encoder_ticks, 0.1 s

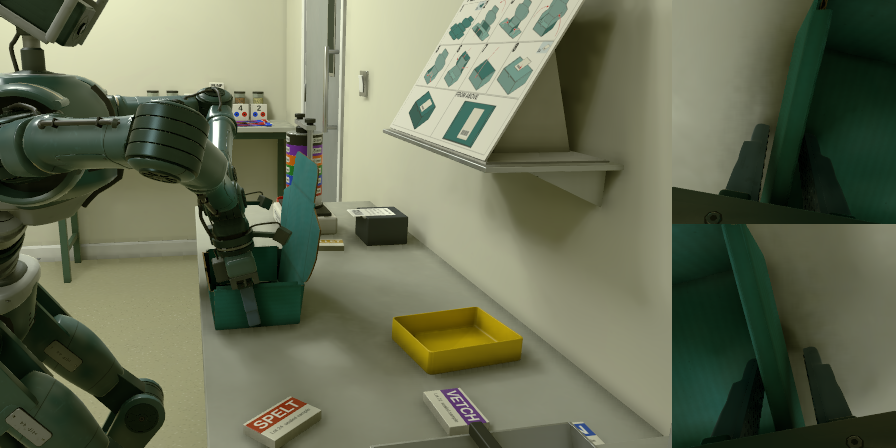R joints 102 48 -125 126 -113 62 83, 387 -193 26, 21 0 -98, 1 -100 1, 32. L joints 94 18 -114 113 -107 70 101, 386 30 26, 20 0 -98, 2 -100 0, 25. Torso joints 314. Base. Camera 289 -1225 464, 22 94 -26, 97 -23 2
3208,2599,623,3483,764,2757,2987,32,3121,2252,756,3336,826,2842,3194,25,314,0,0,2048

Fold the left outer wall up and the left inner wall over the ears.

3208,2599,622,3483,764,2758,2987,32,3121,2254,756,3336,826,2842,3192,22,314,0,0,2048
